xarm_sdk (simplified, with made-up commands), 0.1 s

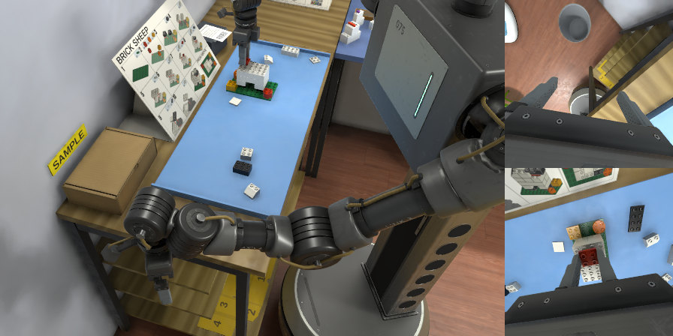R 343 -569 125, 0 0 -100, -47 -88 0, 31. L 638 162 112, 0 0 -100, 0 -100 0, 110. Base. Camera 562 614 927, -14 -65 -75, -98 18 3
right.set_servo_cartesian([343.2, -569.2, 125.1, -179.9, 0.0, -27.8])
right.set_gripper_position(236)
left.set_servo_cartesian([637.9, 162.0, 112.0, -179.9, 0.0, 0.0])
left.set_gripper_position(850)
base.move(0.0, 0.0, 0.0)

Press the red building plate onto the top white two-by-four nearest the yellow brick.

right.set_servo_cartesian([343.2, -569.9, 117.0, -180.1, -0.2, -27.8])
right.set_gripper_position(2)
left.set_servo_cartesian([638.1, 162.3, 111.8, -180.0, 0.0, 0.0])
